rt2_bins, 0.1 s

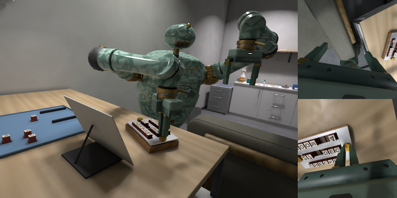R 587 -172 62, 0 -1 -100, 96 28 0, 12. L 512 143 231, 0 0 -100, 0 -100 0, 110. Base. Camera 1079 -331 301, -95 20 -24, 19 98 6

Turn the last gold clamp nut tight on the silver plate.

0 128 128 128 128 128 166 227 128 128 128 128 128 128 0 128 128 128
